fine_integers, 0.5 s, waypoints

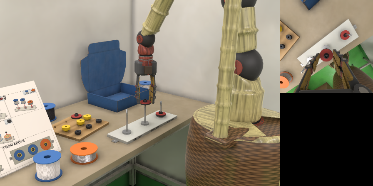R 486 40 141, -1 0 -100, -41 -91 1, 50. Base. Camera -512 947 596, 72 -63 -30, -66 -76 1
48611,4034,14066,30693,-6551,-152,4998,0,0,0

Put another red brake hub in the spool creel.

48606,3957,10312,30703,-6552,-149,3903,-16,18,1
